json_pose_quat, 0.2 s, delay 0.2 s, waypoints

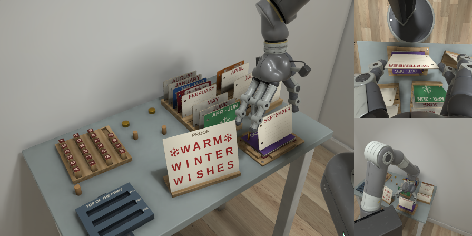R 217 -321 123, -10 23 -97, 81 58 6, 133, tips 0 -80 176, 30 112 167, 0 76 178, -30 112 167. Base. Camera 445 464 692, 5 -80 -60, -100 -4 -2
{"arm": {"position": [0.217, -0.321, 0.123], "rotation": [0.096, -0.448, -0.885, -0.082], "gripper": 0.133, "thumb": [0.000, -0.080, 0.176], "index": [0.030, 0.112, 0.167], "middle": [0.000, 0.076, 0.178], "ring": [-0.030, 0.112, 0.167]}, "base": [0.000, 0.000, 0.000]}

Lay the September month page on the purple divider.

{"arm": {"position": [0.238, -0.350, 0.093], "rotation": [0.083, -0.443, -0.889, -0.077], "gripper": 0.118, "thumb": [0.000, -0.078, 0.177], "index": [0.030, 0.113, 0.166], "middle": [0.000, 0.073, 0.179], "ring": [-0.030, 0.112, 0.166]}, "base": [0.000, 0.000, -0.001]}
